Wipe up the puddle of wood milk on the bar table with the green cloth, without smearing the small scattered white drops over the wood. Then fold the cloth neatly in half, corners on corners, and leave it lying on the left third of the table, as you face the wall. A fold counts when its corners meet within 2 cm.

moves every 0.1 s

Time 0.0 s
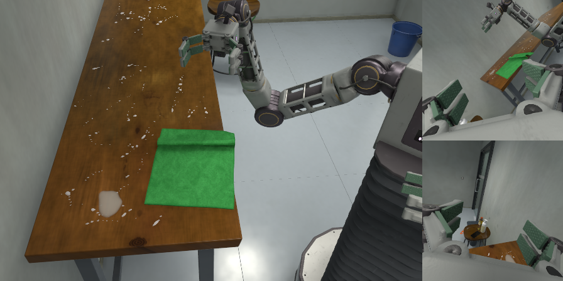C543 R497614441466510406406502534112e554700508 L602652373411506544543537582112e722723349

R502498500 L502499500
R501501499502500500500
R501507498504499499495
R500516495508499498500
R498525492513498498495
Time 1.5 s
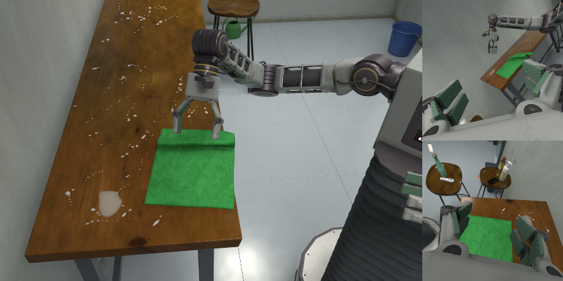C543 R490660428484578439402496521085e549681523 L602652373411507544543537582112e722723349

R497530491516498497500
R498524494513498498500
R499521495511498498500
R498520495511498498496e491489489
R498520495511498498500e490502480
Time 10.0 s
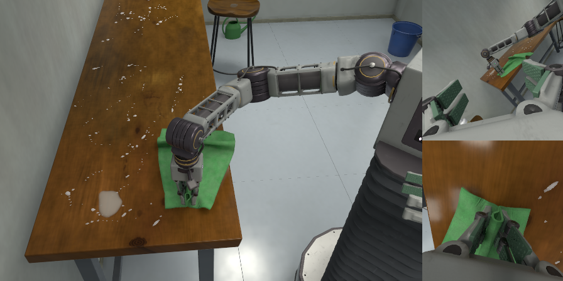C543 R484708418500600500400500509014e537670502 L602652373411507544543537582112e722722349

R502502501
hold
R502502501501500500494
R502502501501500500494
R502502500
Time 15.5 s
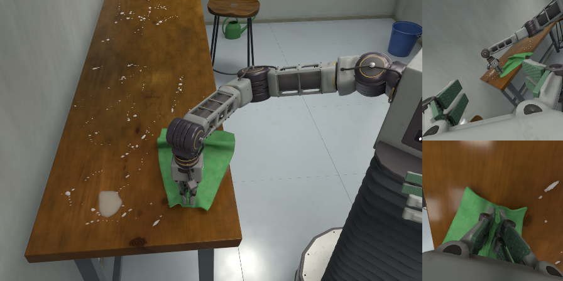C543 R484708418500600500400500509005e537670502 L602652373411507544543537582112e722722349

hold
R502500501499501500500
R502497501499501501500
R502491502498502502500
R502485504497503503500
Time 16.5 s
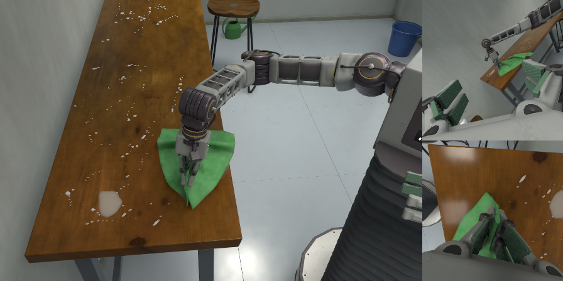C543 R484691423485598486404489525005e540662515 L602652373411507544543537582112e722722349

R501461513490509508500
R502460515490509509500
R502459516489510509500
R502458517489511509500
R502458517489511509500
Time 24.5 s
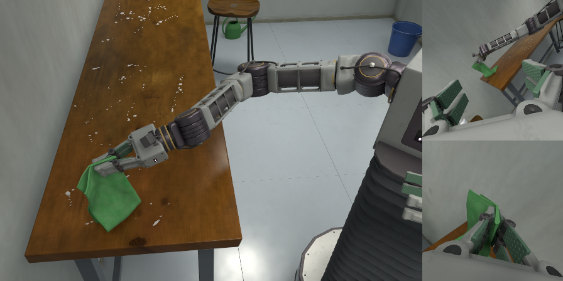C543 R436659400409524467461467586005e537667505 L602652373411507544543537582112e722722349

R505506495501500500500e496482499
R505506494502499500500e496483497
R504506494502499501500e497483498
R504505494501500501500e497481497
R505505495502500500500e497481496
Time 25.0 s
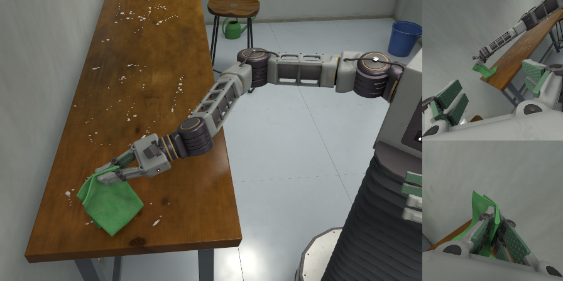C543 R438664396408524467461464585005e536657506 L601652373411507544543537582112e722722349

R505505495502500500500e497483494
R505506494502500501500e497484493
R505506494e497483492 Le499499499
R505506494502500500500e498484491 Le499500498
R505506494502500500500e498484490 Le499500498
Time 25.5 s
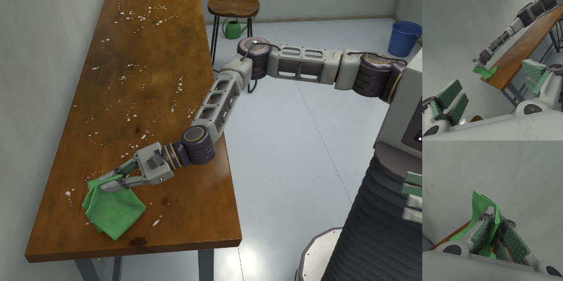C543 R439668393408524468461461584005e534647503 L601652373411507544543537582112e722722349

R505507493502500501500e498482488
R505508493502500501500e498481486
R505507493502500501500e499482487
R505505495502500500500e499487488
R504503496e499492490
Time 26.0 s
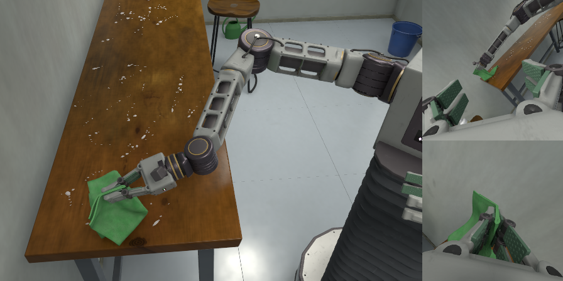C543 R441672389408524469461458582005e534638498 L601652373411507544543537582112e722722349

R502501499501500500500
hold
hold
hold
hold
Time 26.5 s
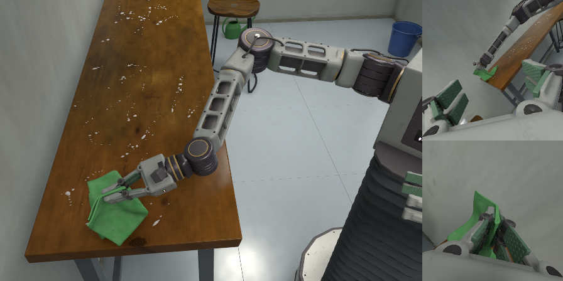C543 R441673389408524469461458582005e534637498 L601652373411507544543537582112e722722349

hold
hold
hold
hold
hold
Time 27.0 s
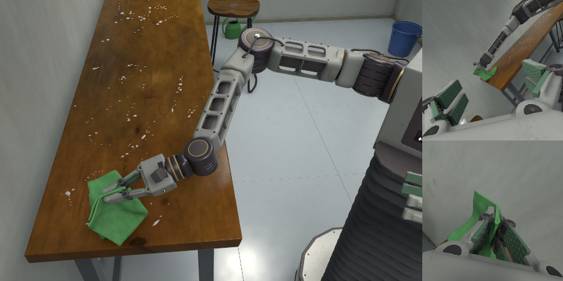C543 R441673389408524469461458582005e534637498 L602652373411507544543537582112e722722349

hold
hold
hold
hold
hold
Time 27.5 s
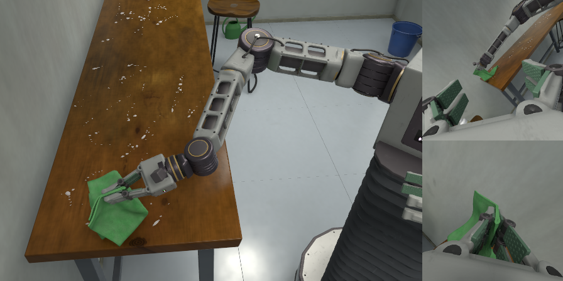C543 R441673389408524469461458582005e534637498 L602652373411507544543537582112e722722349

hold
hold
R502494500499500500500
R502489500498500500500
R502483501497500499500
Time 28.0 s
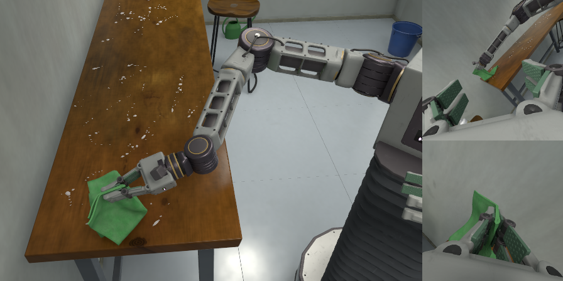C543 R441670389408524469461460583005e534637498 L601652373411507544543537582112e722722349

R502477502496500499500
R501470501495500498500
R501465501494500498500
R501462502493500498500e502490502
R501461502492500497500
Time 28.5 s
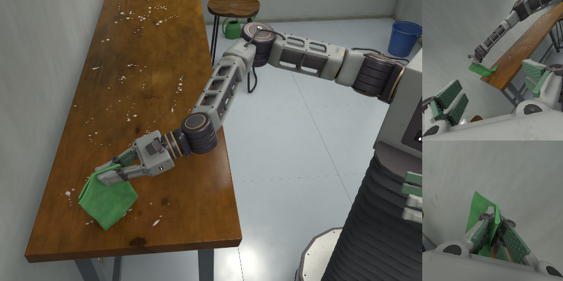C543 R440653390409524466460471587005e535634501 L601652373411507544543537582112e722722349

R501459502492500497500
R501459502492501497500
R501459502493501498500
R501460501493500498500
R501460501492500498500e502489497
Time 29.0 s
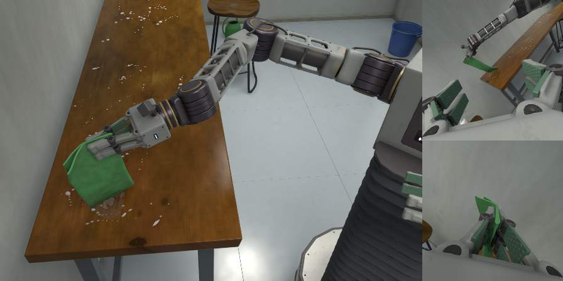C543 R440632391410523463459486590005e536631503 L601652373411507544543537582112e722722349

R501461502492500497500
R500465504493500497500
R500473505493500498500
R498484508493500498500
R497495512494500497500
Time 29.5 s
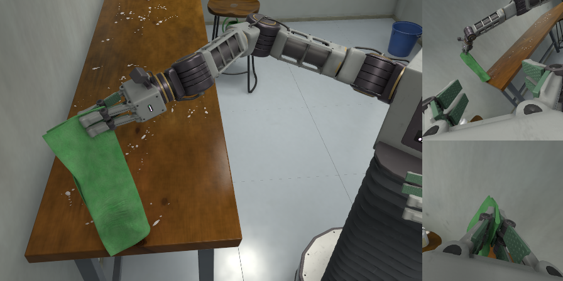C543 R439619394411523460459500591005e537628503 L602652373411507544543537582112e722722349

R495507515495500497500
R494517517495501497500
R493523519495500498500
R493525521495500498500
R492527523495500497500
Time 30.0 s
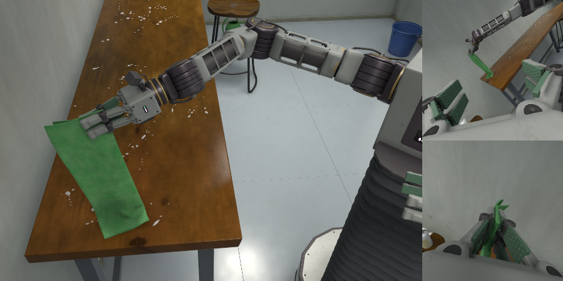C543 R434631404412524458459511591005e538634511 L601652373411507544543537582112e722722349

R492527523494500497500
R491526524494500497500
R491527524495500497500e504508512
R491527524495500497500
R491526524494500497500
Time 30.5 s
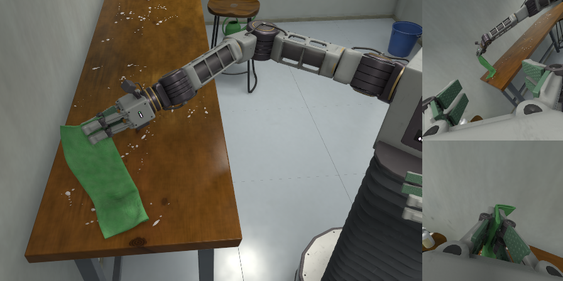C543 R428647417414524455460524589005e541641520 L602652373411507544543537582112e722722349

R491528525494501497500
R491527524494500497500
R491527524495500497500
R491526525495500497500
R492525523494500497500
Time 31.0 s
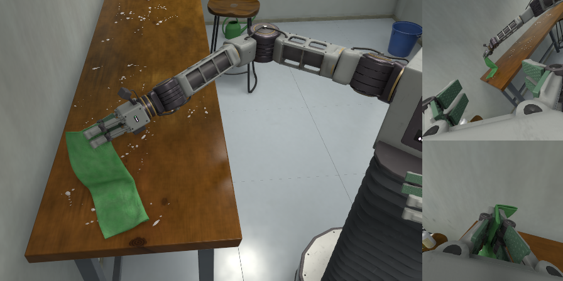C543 R422663431415524453462535586005e545646527 L601652373411507544543537582112e722722349

R492523521495501497500
R494518517496500498500
R496513513497500499500
R498509510498500499500
R500504506
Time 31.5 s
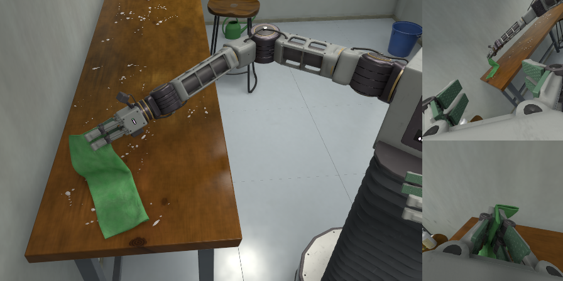C543 R419672438416524451464542583005e546648529 L601652373411507544543537582112e722722349

R501500503
hold
hold
hold
hold
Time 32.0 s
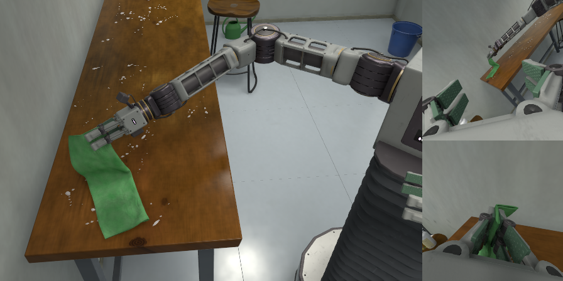C543 R419673439416524452464542583005e546648529 L601652373411507544543537582112e722722349

R501498500499500500500
hold
R502497500
hold
hold
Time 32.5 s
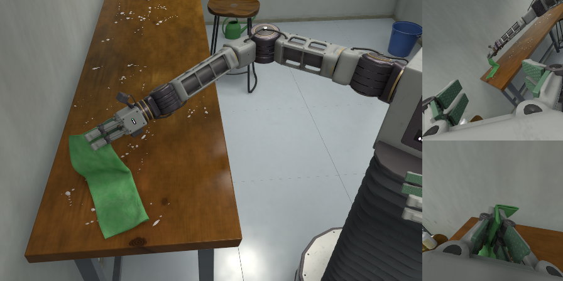C543 R419673439416524451464542583005e546648529 L601652373411507544543537582112e722722349

hold
hold
hold
R501497501
R501495503
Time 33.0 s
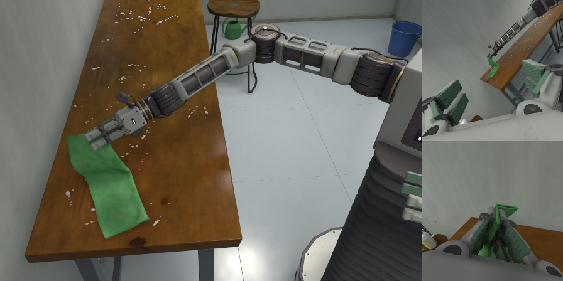C543 R418673439416524451464542583005e546648529 L601652373411507544543537582112e722722349

R500493505
R499492507
R497490509
R497488511
R496487513
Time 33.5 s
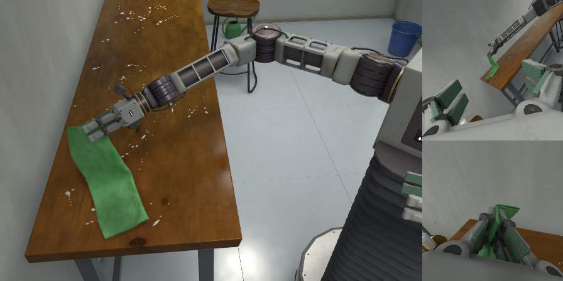C543 R416668444416524451464542583005e547648530 L601652373411507544543537582112e722722349

R496487514
R495486515
R495486515
R495487515
R495488515
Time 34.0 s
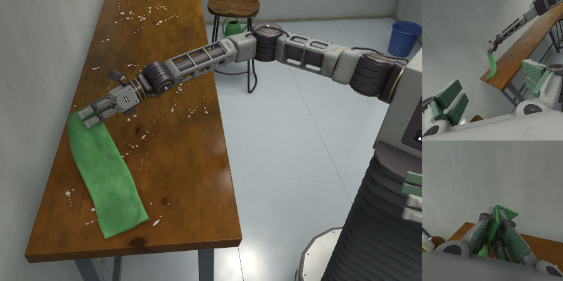C543 R413662452416524451464542583005e548649532 L601652373411507544543537582112e722722349

R494488516
R494489517
R495490516
R495490517
R495489517
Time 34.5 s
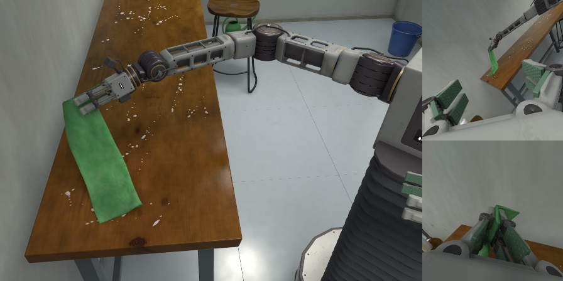C543 R409658461416524451464542583005e549648533 L601652373411507544543537582112e722722349

R494489516
R494488516
R496488515
R498484515502501501500
R499479514503501502500
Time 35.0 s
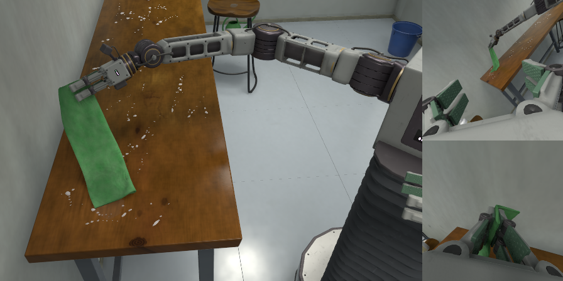C543 R405651470415524452464541584005e548648532 L601652373411507544543537582112e722722349

R501473512505500502500
R503469510506499502500
R505464509508499503500
R506460508509500504500
R509458507509500504500
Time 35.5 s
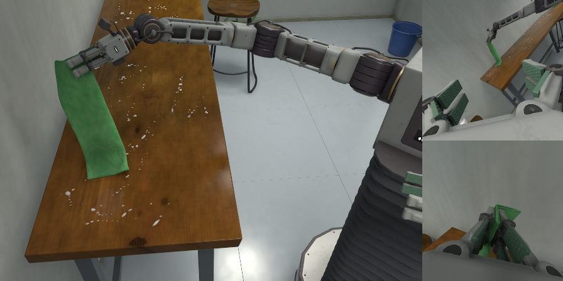C543 R407634475415526455461526588005e548646532 L601652373411507544543537582112e722722349

R511458507509500504500
R515462509509501504500
R519467511508502503500
R524474514506503502500
R528479516505504501500e508511511 Le498500499
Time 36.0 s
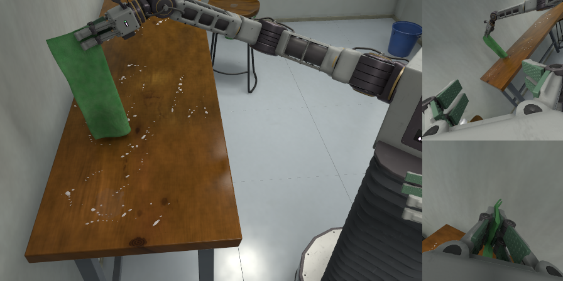C543 R416617481412528462463511592005e550646535 L602652373411507544543537582112e722722349

R533485518504505501500
R541487521504507501500
R546490524503508500500
R542493522502507499500
R540495521503506499500
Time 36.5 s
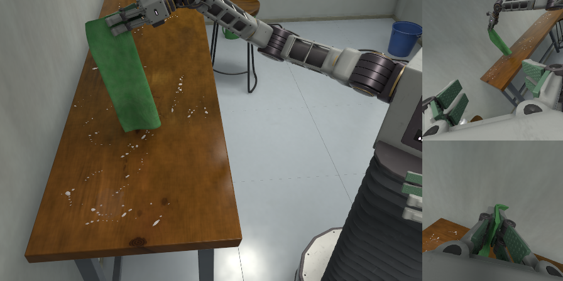C543 R436613492408529475475506597005e559657544 L602652373411507544543537582112e722722349

R539496520503506500500e515518511
R539496521502507500500e514518509
R539495520502507499500
R537495519502506499500
R533495517502505500500
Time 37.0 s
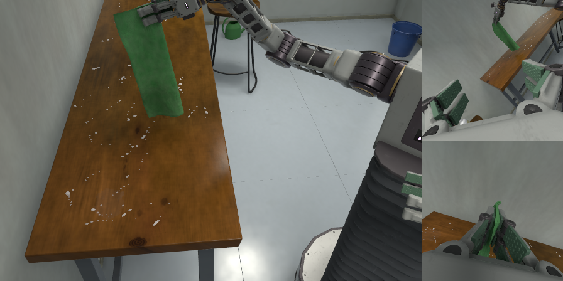C543 R457611503405530487487502599005e568666550 L601652373411507544543537582112e722722349

R527496514502505500500
R521497511501504499500e505506502
R515498507501502499500e502505500
R510498505
R506497502500501500500
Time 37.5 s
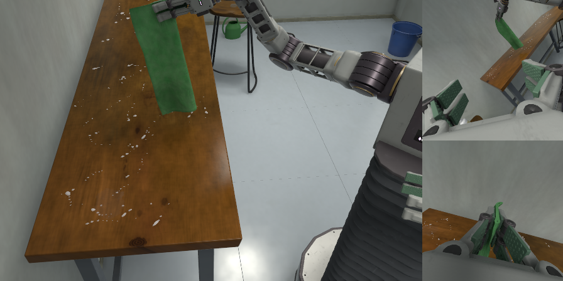C543 R465611508405531493492500600005e571670551 L601652373411507544543537582112e722722349

hold
hold
hold
hold
hold
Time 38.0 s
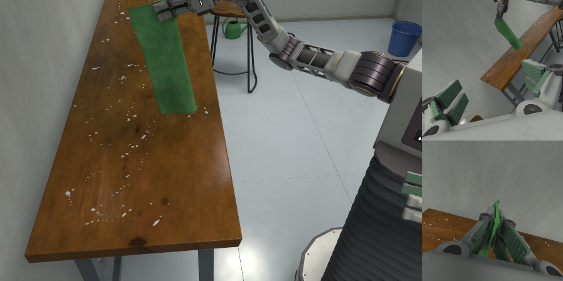C543 R465611508405531493493500600005e571669551 L601652373411507544543537582112e722722349

hold
hold
hold
hold
hold
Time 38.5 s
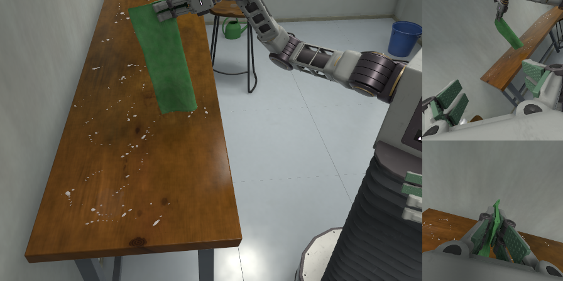C543 R465611508405531493493500600005e571669551 L601652373411507544543537582112e722722349

hold
hold
hold
hold
hold
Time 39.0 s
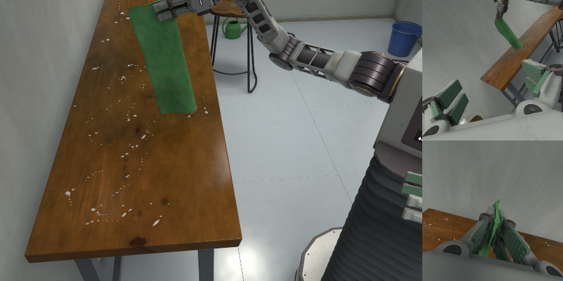C543 R465611508405531493493500600005e571669551 L601652373411507544543537582112e722722349

hold
hold
hold
hold
hold
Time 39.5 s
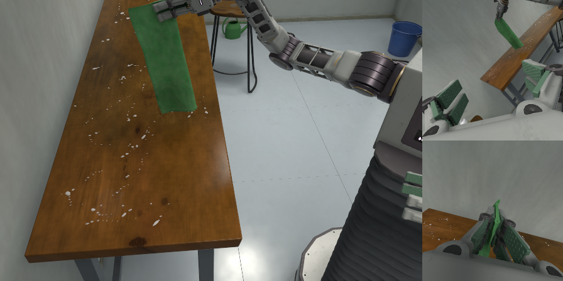C543 R465611508405531493493500600005e571669551 L601652373411507544543537582112e722722349

hold
hold
hold
hold
hold
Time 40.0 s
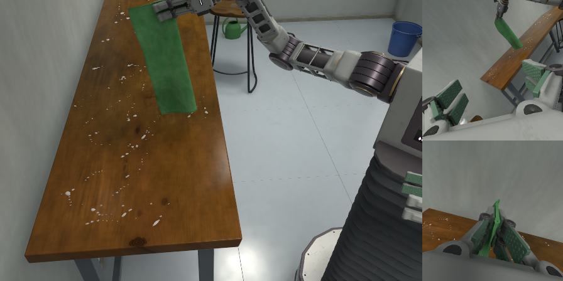C543 R465611508405531493493500600005e571669551 L601652373411507544543537582112e722722349

hold
hold
hold
hold
hold
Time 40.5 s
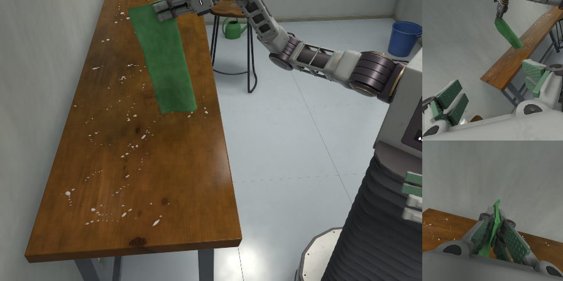C543 R465611508405531493493500600005e571669551 L601652373411507544543537582112e722722349

R501498496
R500498490500499500500
R499498482500498500500
R497498475500498501500
R495499466500497501500
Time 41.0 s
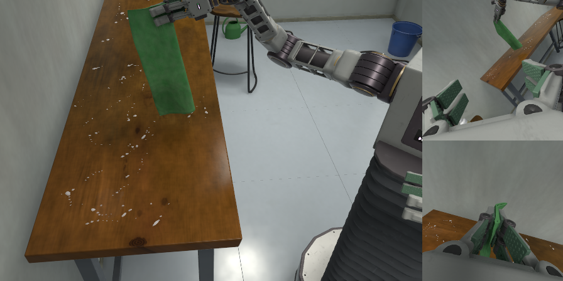C543 R463611499405530491490500600005e569667551 L602652373411507544543537582112e722722349

R494499460500497501500e486488492
R493498456500496501500e483487489
R493498453500496501500
R493499452500496501500
R493499452500496502500
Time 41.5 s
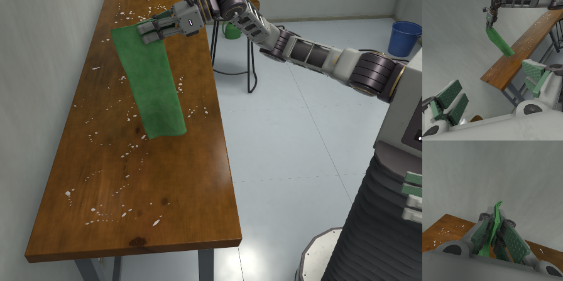C543 R458611473406529484483500599005e561658545 L601652373411507544543537582112e722722349

R493498453499496502500
R492499453499495501500
R492499453500495501500
R493498452500496501500
R493498452499496502500
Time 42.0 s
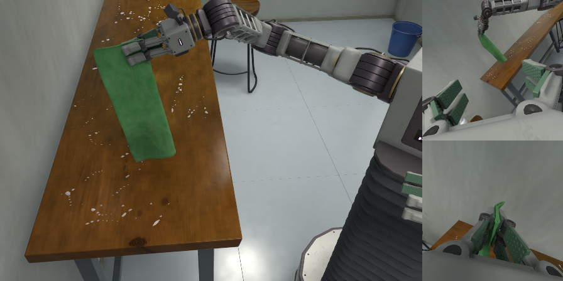C543 R452611447407527476476500597005e551647536 L601652373411507544543537582112e722722349

R493499453499496502500
R493499453500496501500
R493498453500495501500
R493498453500495502500e486481471
R493497453499496502500e487479469
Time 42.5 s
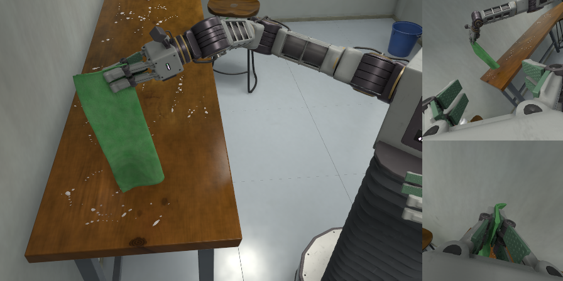C543 R446612420408525469468500595005e543638522 L601652373411507544543537582112e722722349

R493496454499496502500
R493498454500496501500
R493498456500496501500
R494498458499496502500
R495498465499496502500
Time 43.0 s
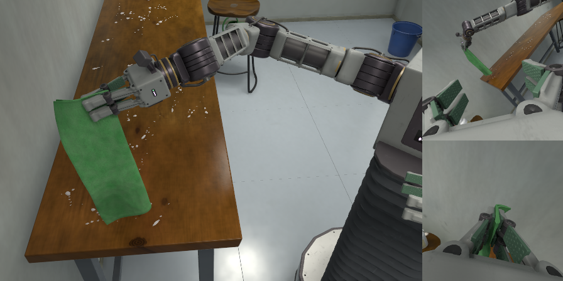C543 R441612395410523463461500592005e537630504 L601652373411507544543537582112e722722349

R497498474
R499497482500498500500
R500497489
R501496496
R502497499
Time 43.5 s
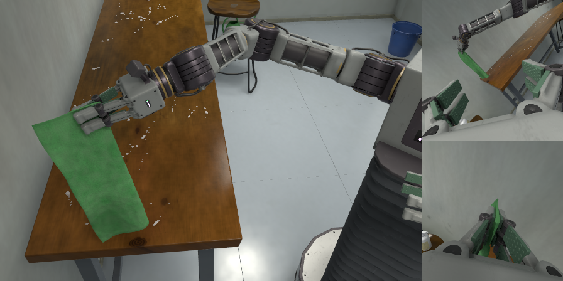C543 R439612388411523460459500591005e535628497 L602652373411507544543537582112e722722349

hold
hold
hold
hold
hold
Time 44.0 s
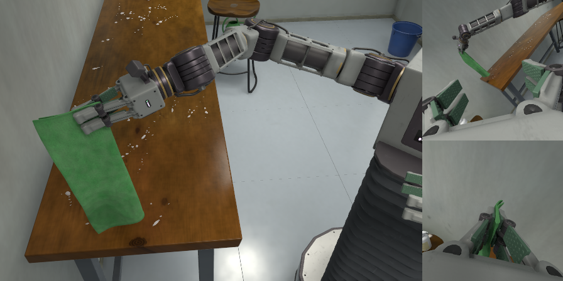C543 R439612388411523460459500591005e535628497 L602652373411507544543537582112e722722349

hold
hold
hold
R501500502
R500504504499500500500e500500501
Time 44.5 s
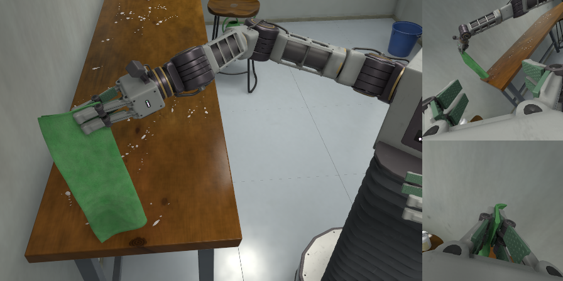C543 R439613388411523460459500591005e535628497 L602652373411507544543537582112e722722349

R499509507498500499500e501503506
R498513511497500499500e500506508
R496519514497500498500
R494523516497499498500
R493526519496499497500
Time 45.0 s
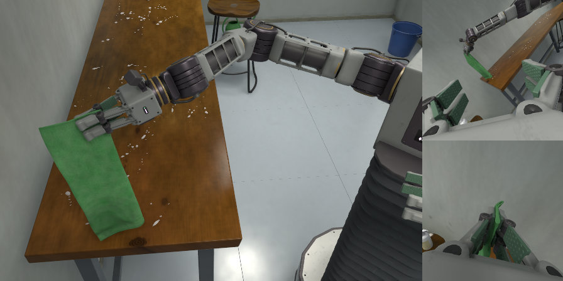C543 R436624395412524459459507591005e536632503 L602652373411507544543537582112e722722349

R493527521495500497500
R493527522495500497500
R492526522495500497500
R491526523494500497500
R491527524494500497500
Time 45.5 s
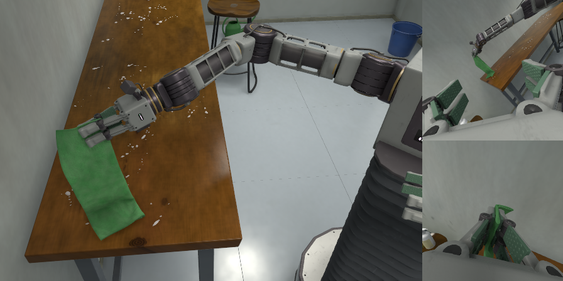C543 R430640408413524456460519590005e538640513 L602652373411507544543537582112e722722349

R491527525494500497500
R491528525494501497500
R491527524495501497500
R491527524495500497500
R491527524494500497500
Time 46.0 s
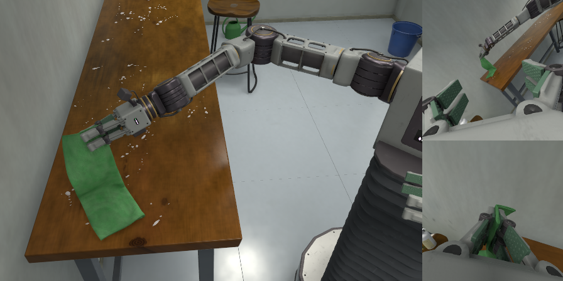C543 R424656421415524454462531587005e542645521 L602652373411507544543537582112e722722349

R491527525494500497500
R491525524495500497500
R492523522495500498500
R494519517496500498500
R496515514497500498500
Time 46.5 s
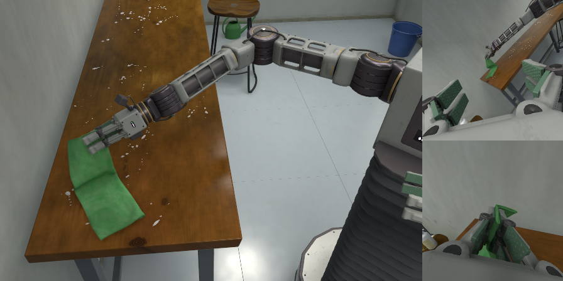C543 R419670432416524452463540584005e544648526 L601652373411507544543537582112e722722349

R498509510498501499500
R499505506499501500500
R501500502499500500500
hold
hold
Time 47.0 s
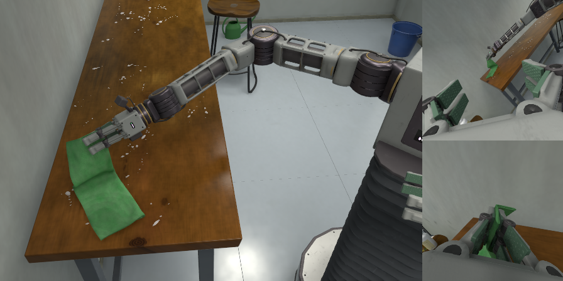C543 R418673435416524452464542583005e545649527 L602652373411507544543537582112e722722349

hold
hold
hold
hold
hold
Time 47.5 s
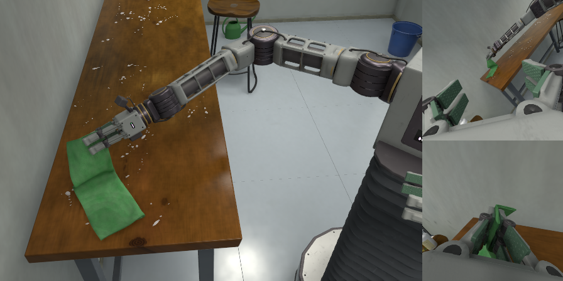C543 R418673435416524452464542583005e545649527 L601652373411507544543537582112e722722349

hold
hold
R501498500
hold
hold
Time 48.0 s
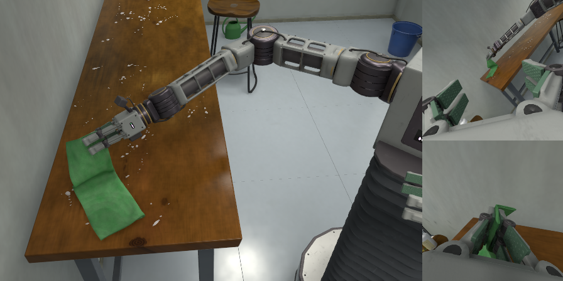C543 R418673435416524452464542583005e544649527 L601652373411507544543537582112e722722349

R502497500
hold
hold
hold
R501497501
